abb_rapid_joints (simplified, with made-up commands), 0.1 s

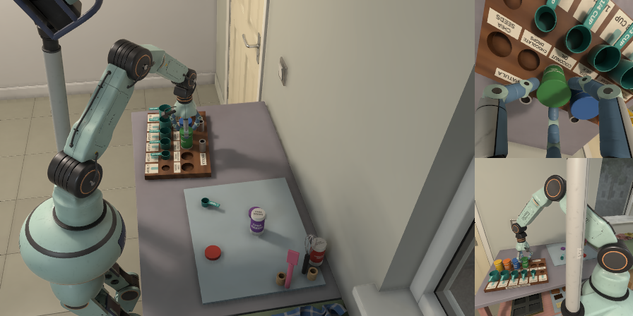R joints -48 37 94 -6 46 -33, 358 402 104, 0 0 -100, 9 100 0, 52, tips 0 -34 145, 29 16 145, -30 17 146. Torso joints 308. Base. Camera 223 -1117 1344, 17 72 -67, 98 -19 4
MoveAbsJ [-47.7,36.6,93.7,-5.6,45.9,-33.4], v10, fine, tool0;
g_MoveTo 51.9;
Set_thumb [0.0,-33.6,145.4];
Set_index [29.3,16.3,145.2];
Set_middle [-30.5,16.7,145.7];
Set_torso [308.3];
Set_base [0.0,0.0,0.0];

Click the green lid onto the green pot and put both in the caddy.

MoveAbsJ [-47.7,36.7,93.8,-5.6,45.8,-33.4], v20, fine, tool0;
g_MoveTo 56.4;
Set_thumb [0.0,-36.1,145.4];
Set_index [31.0,17.7,145.2];
Set_middle [-32.2,17.7,145.6];
Set_base [0.2,-0.2,0.0];
